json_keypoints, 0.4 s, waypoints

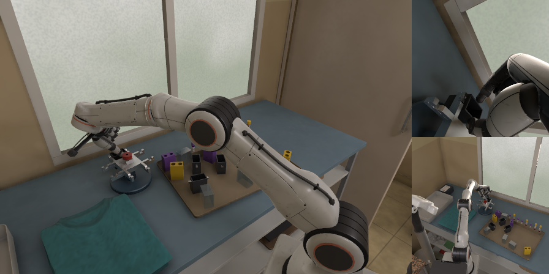R 854 -113 115, -16 -48 -86, 96 -29 -1, 20, tips 21 38 177, 22 94 178, 9 64 89, -14 59 79, -31 60 72. Base. Camera 121 467 709, 42 -74 -52, -87 -50 1
{"arm": {"points": [873.3, -55.7, 218.7, 835.1, -107.4, 115.5, 873.0, -119.1, 114.9], "thumb": [21.3, 38.2, 176.5], "index": [21.5, 93.9, 178.4], "middle": [8.8, 64.4, 88.8], "ring": [-14.1, 59.5, 79.4], "little": [-31.2, 59.6, 71.9]}, "base": [0.0, 0.0, 0.000]}

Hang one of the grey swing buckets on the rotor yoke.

{"arm": {"points": [873.3, -55.7, 218.4, 832.2, -106.5, 115.3, 875.6, -119.9, 114.6], "thumb": [22.1, 33.3, 176.2], "index": [21.5, 95.8, 178.4], "middle": [8.7, 64.4, 88.8], "ring": [-14.4, 59.1, 79.3], "little": [-30.6, 59.6, 71.8]}, "base": [0.5, 0.1, 0.000]}
